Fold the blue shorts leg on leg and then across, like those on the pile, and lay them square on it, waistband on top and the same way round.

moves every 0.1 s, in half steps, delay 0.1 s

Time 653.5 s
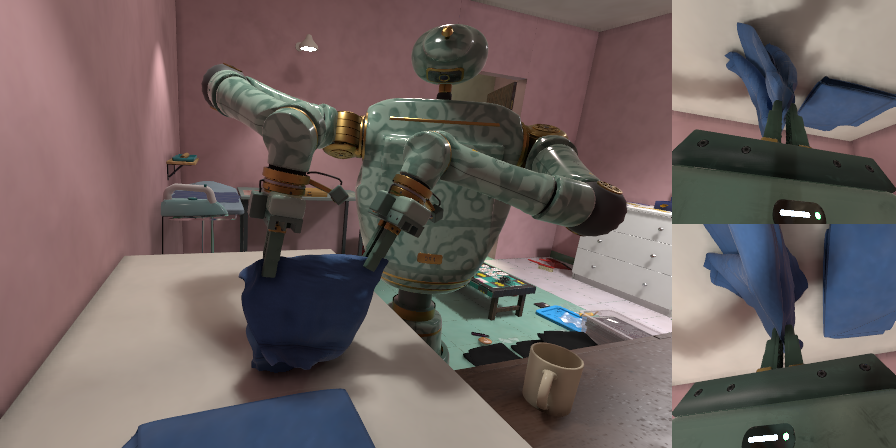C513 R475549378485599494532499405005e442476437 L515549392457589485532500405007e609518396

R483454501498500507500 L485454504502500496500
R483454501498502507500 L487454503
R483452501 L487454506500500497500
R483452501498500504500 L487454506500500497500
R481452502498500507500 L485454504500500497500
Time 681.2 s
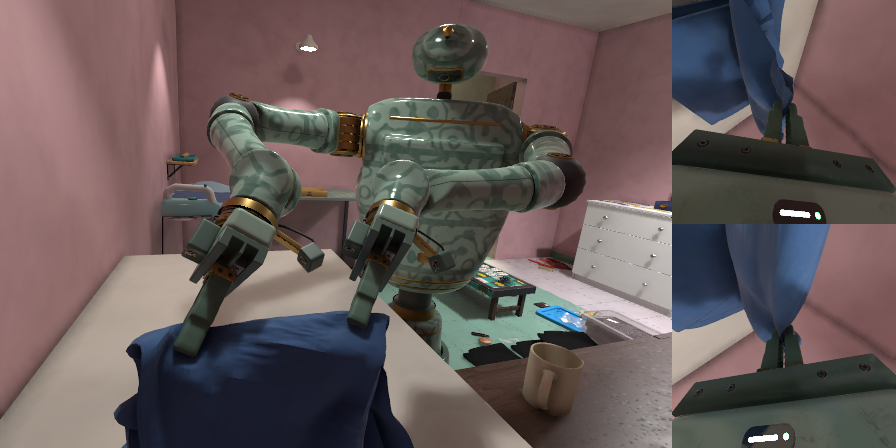C513 R468548320482561423550438440004e450493426 L506548334468557424514423437007e592510399

R493522526506498498500 L495524525503500500500
R493522526506498501500 L495522525506500501500
R493522526506498501500e489498512 L495522522506498501500e494506502
R493522526504498499500 L493524523e493506504
R492520525504498499500 L495524522503498500500
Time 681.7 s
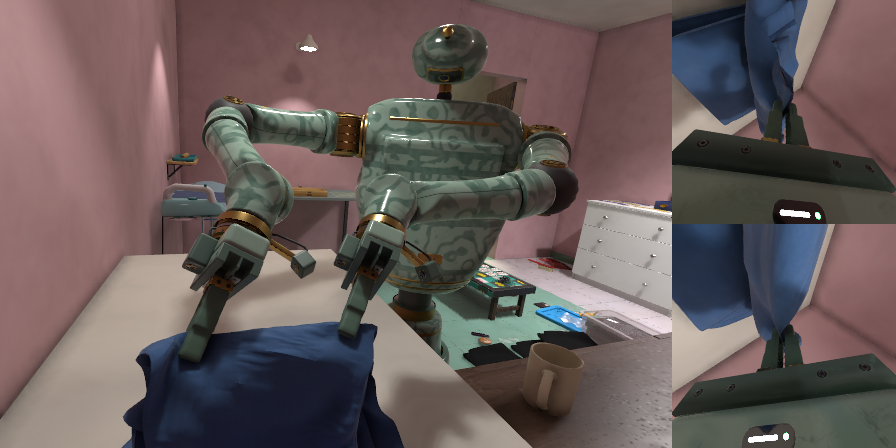C513 R466555327485565425550440438004e446493429 L504555340469559425514425435007e591513400

R494520521504498499500 L495522522504498499500
R495524519503498500500 L496524521
R495526519503498500500 L495524519503500500500
R495524519 L494524518506500501500
R494522518503498500500 L495524519
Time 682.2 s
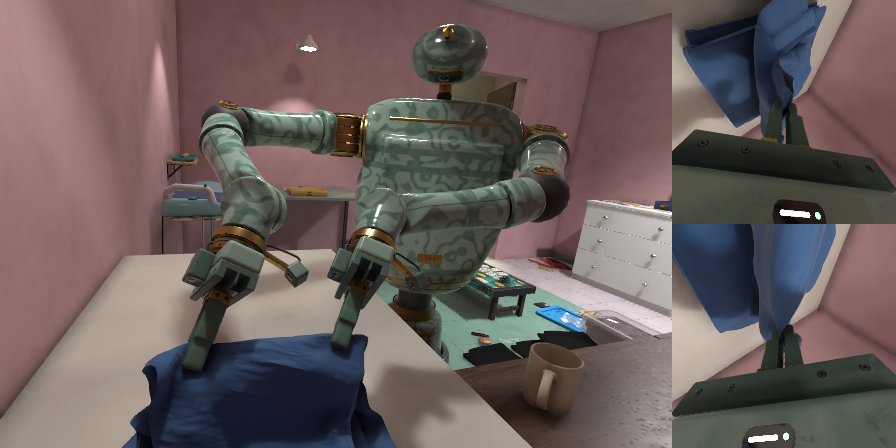C513 R464561332486567427551441437004e443496432 L502562346470562427515428433007e589517402

R495524519504498499500 L495524519503498500500
R495524519 L495524519503498500500
R494524518503500500500 L495524517504498499500
R495524519504500502500 L495524519
R494522518506498501500 L495522519503498500500
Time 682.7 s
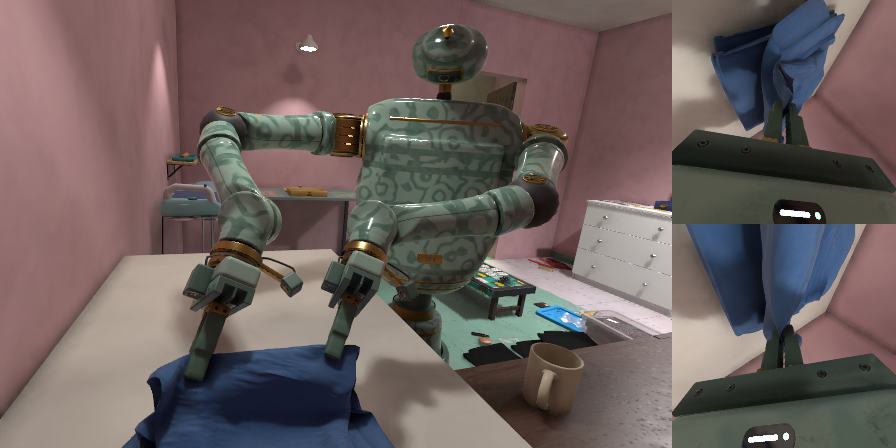C513 R463568337487569429552443436004e442499434 L501569350471564429515429431007e587520405

R496512511 L499512511
hold
L501500502
hold
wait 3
L501498502
